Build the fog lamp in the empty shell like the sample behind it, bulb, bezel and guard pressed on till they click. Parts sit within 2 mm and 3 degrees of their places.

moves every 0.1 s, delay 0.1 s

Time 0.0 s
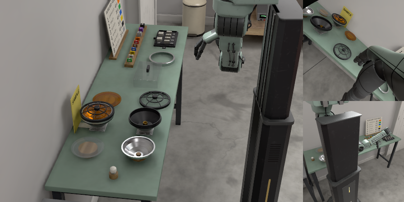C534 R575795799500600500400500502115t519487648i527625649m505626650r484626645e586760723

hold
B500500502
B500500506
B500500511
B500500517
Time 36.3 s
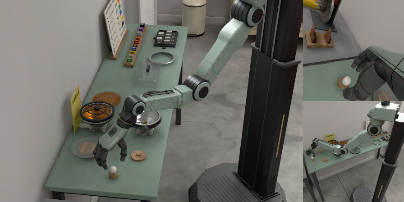C534 R455832636500600500415500447064t520514649i527597650m505597650r484598645e547785707

R500519501t500510500i500495500m500495500r500494500
R499514500t500509500i500495500m500495500r500495500
R500510500t500504500i500496500r500496500
R500506500t500503500
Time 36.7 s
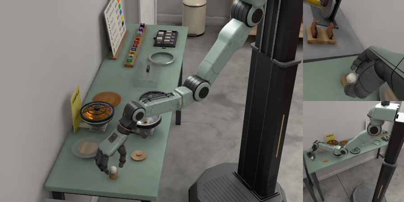C534 R455840636500600500415501447046t520524649i527589650m505588650r484589645e547786707

R500503500t500505499i500495499m500498499
Rt500502500i500500499m500499500
Ri500501500
hold
Rt500503500i500498500m500498500r500497500
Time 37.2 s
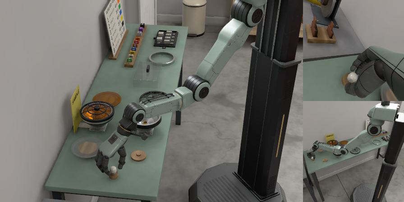C534 R455841636500600500415500447041t520526649i527587650m505586650r484587645e548786707

Rt500506500i500495500m500495500r500495500
Ri500495500
Rt500505500i500496500m500495500r500496500
Rt500505500i500495500m500495500r500496500
Rt500505500i500495500m500495500r500496500
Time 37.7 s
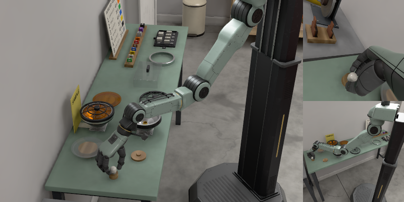C534 R455841636500600500415500447030t520532649i527581650m505581650r484582645e548786707

Rt499505500i500495500m500495500r500496500
Rt499505500i500495500m500495500r500496500
Rt500501500i500499500m500499500r500495500
Rt501510497i500496499m500498499r500495500
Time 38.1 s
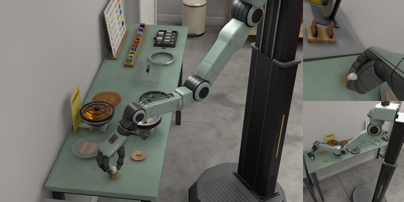C534 R455841636500600500415500447021t519536650i527576650m505576650r484576645e548786707

Rt502520494i500491497m500496498
Rt503526490i500486495m500493496
R500498500t502524491
R500494500t502522493m500491497r500498500
